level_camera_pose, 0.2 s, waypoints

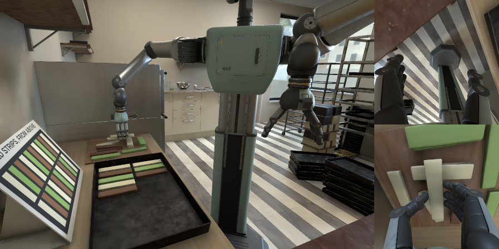R -392 396 1149, -2 100 4, 36 5 -93, 28, tips 0 -25 144, 23 21 147, 0 21 146, -23 21 146. L 329 196 587, 0 100 0, -96 0 27, 126, tips 0 76 145, 23 -74 147, 0 -74 147, -23 -74 147. Base. Camera 472, 0 27 96, 100 -2 0
R402599537498600504536505407028t500500500i500500500m500500500r500500500 L582549397500600500404500527126t500500500i500500500m500500500r500500500 B500500500

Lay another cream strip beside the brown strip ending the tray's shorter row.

R410599526498600506536506407013t500503499i500499499m500499500r500499500
